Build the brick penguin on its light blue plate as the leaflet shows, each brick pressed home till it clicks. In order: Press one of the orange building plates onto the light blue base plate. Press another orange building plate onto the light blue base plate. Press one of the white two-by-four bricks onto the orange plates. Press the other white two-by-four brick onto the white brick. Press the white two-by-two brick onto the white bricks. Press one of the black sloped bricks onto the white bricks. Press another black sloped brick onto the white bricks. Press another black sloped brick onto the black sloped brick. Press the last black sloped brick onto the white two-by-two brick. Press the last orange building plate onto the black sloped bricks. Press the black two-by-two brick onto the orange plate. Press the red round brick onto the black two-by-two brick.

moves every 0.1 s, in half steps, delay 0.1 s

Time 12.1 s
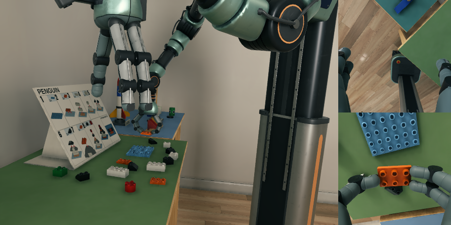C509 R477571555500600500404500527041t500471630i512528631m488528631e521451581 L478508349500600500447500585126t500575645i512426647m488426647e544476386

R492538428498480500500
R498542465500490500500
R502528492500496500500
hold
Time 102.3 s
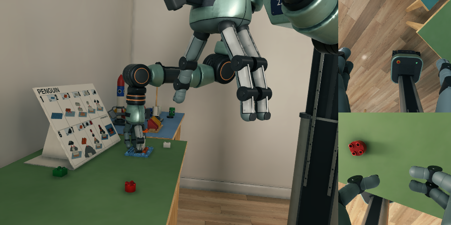C509 R474565461500600500461500592040t500471629i512528630m488528631e543496500 L511508343500600500448500585126t500575645i512426647m488426647e577476380

R504536421500486502500
R503532451500492500500
R502520482
hold
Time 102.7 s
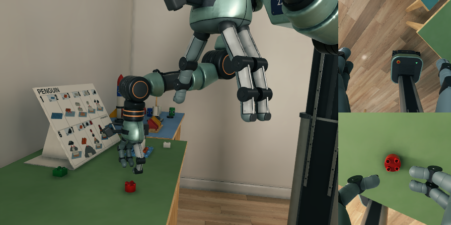C509 R475573442500600500451500587040t500471629i512528630m488528631e540492484 L511508342500600500448500585126t500575645i512426647m488426647e577476380

R501498502
hold
R502502500
R502524500
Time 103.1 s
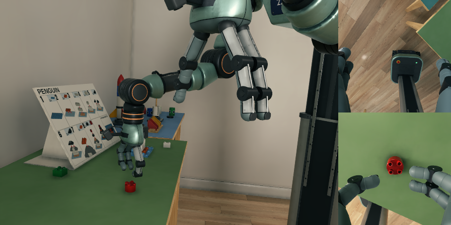C509 R475574442500600500451500587040t500471629i512528630m488528631e539492483 L511508343500600500448500585126t500575645i512426647m488426647e577476380

R501546502
R501552502
R500542502
R501522502
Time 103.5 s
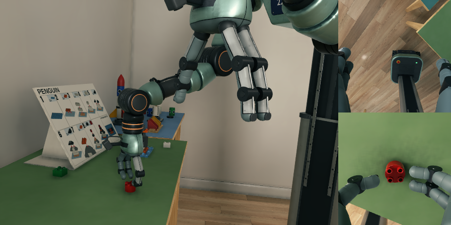C509 R475582442500600500451500587040t500471629i512528630m488528631e536490481 L511508343500600500448500585126t500575645i512426647m488426647e577476380

hold
R504498501
hold
Rt500505501i500496501m500496500
